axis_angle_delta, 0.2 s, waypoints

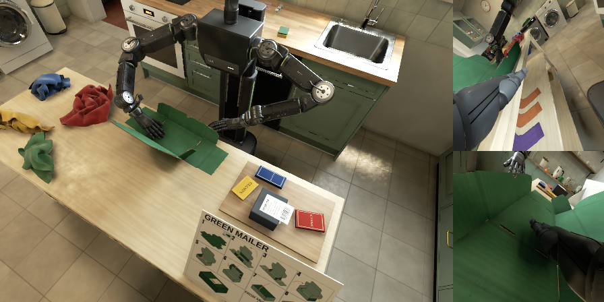R 497 -191 810, -13 5 -99, 14 99 3, 25, tips 46 87 62, 22 121 81, 4 129 85, -15 121 82, -34 104 70. L 309 158 812, 6 -16 -99, -34 93 -17, 25, tips 47 -87 63, 23 -121 81, 4 -129 86, -15 -122 82, -34 -103 71. Base. Camera 1068 487 1769, -54 -24 -81, -47 88 5

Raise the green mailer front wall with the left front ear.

right position: -0.5 -0.5 -1.4; rotation: -0.89 0.45 0.11 4.7; gripper: 1.0; thumb: 0.0 0.0 0.0; index: 0.0 0.0 0.0; middle: 0.0 -2.5 2.0; ring: 0.0 -1.8 1.4; little: 0.0 0.0 0.0
left position: 0.0 2.7 -0.1; rotation: 0.41 0.19 0.89 3.8; gripper: 2.5; thumb: 0.0 0.0 0.0; middle: 0.0 -0.1 -0.1; little: 0.0 0.1 0.0
base: 0.0 0.0 0.0
